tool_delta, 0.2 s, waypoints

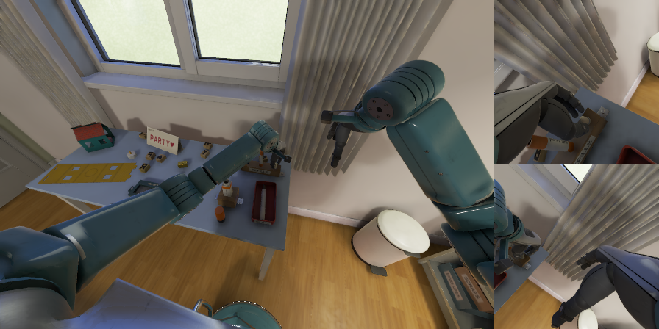R 238 301 345, 0 100 0, 29 0 96, 96, tips 15 -12 123, 21 106 124, 4 106 125. L 115 484 466, 0 100 0, -52 0 -85, 21, tips 15 -29 125, 24 -64 125, 6 -65 125. Base. Camera 548, 0 73 69, 100 0 0

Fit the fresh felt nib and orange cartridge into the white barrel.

R500500501 L500500512500500500499t500501500i500501500m500499501 B500500500
